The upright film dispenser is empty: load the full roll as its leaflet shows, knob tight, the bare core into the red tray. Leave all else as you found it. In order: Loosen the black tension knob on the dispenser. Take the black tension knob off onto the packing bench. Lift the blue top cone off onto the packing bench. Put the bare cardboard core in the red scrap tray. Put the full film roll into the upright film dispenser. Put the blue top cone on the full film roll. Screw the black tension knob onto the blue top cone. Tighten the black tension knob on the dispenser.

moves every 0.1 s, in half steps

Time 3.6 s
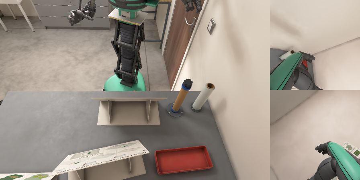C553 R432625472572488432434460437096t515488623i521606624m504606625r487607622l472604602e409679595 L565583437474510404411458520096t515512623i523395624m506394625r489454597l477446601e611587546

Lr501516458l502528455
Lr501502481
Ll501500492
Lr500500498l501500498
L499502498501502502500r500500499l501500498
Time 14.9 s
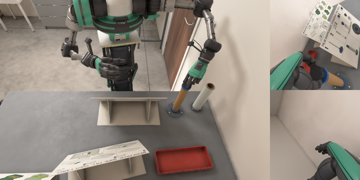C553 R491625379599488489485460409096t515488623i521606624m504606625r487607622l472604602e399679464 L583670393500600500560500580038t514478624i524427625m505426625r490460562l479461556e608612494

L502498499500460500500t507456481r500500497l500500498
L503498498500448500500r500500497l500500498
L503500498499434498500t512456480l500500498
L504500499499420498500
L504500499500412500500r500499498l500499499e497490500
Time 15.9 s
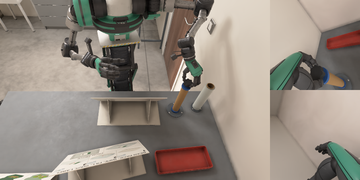C553 R491625379599488489485460409096t515488623i521606624m504606625r487607622l472604602e399679464 L583670393499600500430500571037t519479624i523427625m505428625r490459557l478459551e606610486

L502498499500380500500t501455480r500498499
L502498499502380499500e454500393
L502498499502380499500e450492405
L501498502502382499500t500455481e445470416
L501498502500382500500e439452421
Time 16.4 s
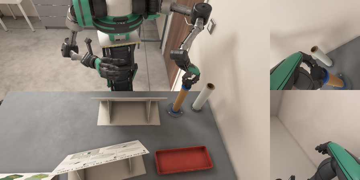C553 R491625379599488489485460409096t515488623i521606624m504606625r487607622l472604602e399680464 L583670393500600499404500472037t518479624i523427625m504428625r490457556l478459551e595608462

L501498502501380502500e436448430
L502496503501382502500e442460446
L501496502500418500500
Lt500455481
hold
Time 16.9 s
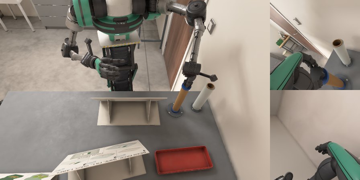C553 R491625379599488489485460409096t515488623i521606624m504606625r487607622l472604602e399679464 L583670393501600500453500412037t516479624i523427625m504428625r490457556l478459551e584601450

hold
L500496503t501461485i499520494m501519493
Lt500482496i500509498m501508497
L500496503500502500500t500501500i499500500m499500500
Lt500501500i499499500m499499500
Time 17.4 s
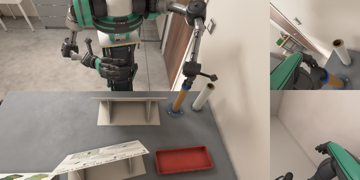C553 R491625379599488489485460409096t515488623i521606624m504606625r487607622l472604602e399679464 L583670393501600500453500412040t516481625i523427625m504427626r490457556l478459551e584601450

L500496503501506502500t500501500i499498500m500498500
L498498501501516502500t500500499i500497500m500498500
L500500500500554500500t500502499i500495500m500496500
L500502500500592500500t499508499i500490500m501491500r500501502l501502503e527474535
L498502501500612500500t499508500i501492500r500502506l500502505
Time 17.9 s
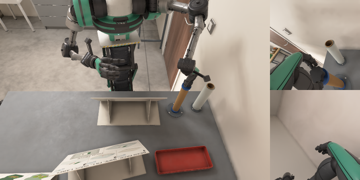C553 R491625379599488489485460409096t515488623i521606624m504606625r487607622l472604602e399679464 L583670393500600500424500435051t516486624i523420626m504421626r490457556l478459551e587598454

L500500503500616500500t499504501i501497500m502496500r500501504l500501504e543472560
L501500502500618500500r500503504l500500502
L500502500500618500500t500498500r500502504l501500502
L498504501500616500500e556526593
L498502501500616500500l500500502e556546607
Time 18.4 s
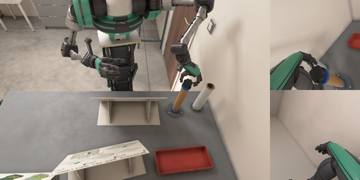C553 R491625379599488489485460409096t515488623i521606624m504606625r487607622l472604602e399679464 L583670393500600500407500536057t515489624i524417626m506417626r490461564l479461557e600596474

L500500500500616500500r500499502l500500502
L503502500500614500500
L502500499498606501500
L502500499500596503500l501500501
L502500499500588503500e505510535
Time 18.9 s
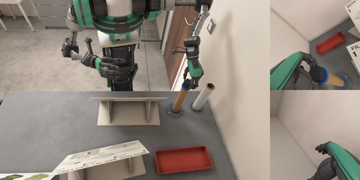C553 R491625379599488489485460409096t515488623i521606624m504606625r487607622l472604602e399680464 L582670393501600501480500598057t515489624i524417626m506417626r490460566l479461559e608606495

L502500499500584503500
L503498498500580503500
L504500499500580503500
L503500500501582502500e499522471
L502500499501584502500
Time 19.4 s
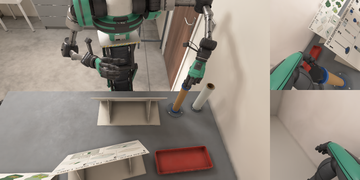C553 R491625379599488489485460409096t515488623i521606624m504606625r487607622l472604602e399679464 L583670393502600500552499585057t515489624i524417626m506417626r490460566l479461559e608608495

L502500499502594503500
L500496497501606502500
L498498497501614502500
L498498497501618502500
L499498498503618500500
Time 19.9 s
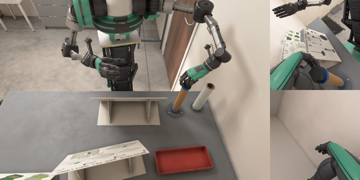C553 R491625379599488489485460409096t515488623i521606624m504606625r487607622l472604602e399679464 L583670393500600499600500507057t515489624i524417626m506417626r490460566l479461559e602612473

L498498501503618500500e436500393
L498498501502618499500
L499494498502616499500e431492419
L500498500503616498500
L500496500502616496500e454476456
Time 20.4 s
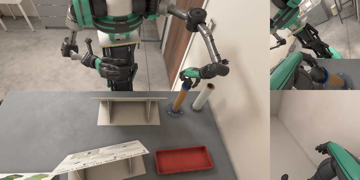C553 R491625379599488489485460409096t515488623i521606624m504606625r487607622l472604602e399679464 L583670393499600499554500416057t515489624i524417626m506417626r490460566l479461559e586611451

L500496500502584496500
L501496502502538496500
hold
L503498500
Lt500499500i500501500m500502500
